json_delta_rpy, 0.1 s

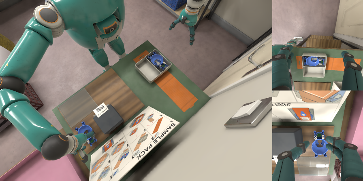R 556 -460 113, 0 1 -100, 5 -100 -1, 44, tips 0 -31 146, 12 30 147, -12 30 147. L 445 281 176, 0 0 -100, 100 0 0, 126, tips 0 75 145, 12 -74 147, -12 -74 147. Base. Camera 690 -235 759, -26 18 -95, 65 76 -4

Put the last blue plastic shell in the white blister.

{"right": {"position": {"x": 0.0, "y": -0.8, "z": -2.6}, "grip": 0.37, "thumb": {"thumb_x": 0.0, "thumb_y": -3.7, "thumb_z": 0.0}, "index": {"index_x": 0.0, "index_y": 3.1, "index_z": 0.0}, "middle": {"middle_x": 0.0, "middle_y": 2.9, "middle_z": 0.0}}}
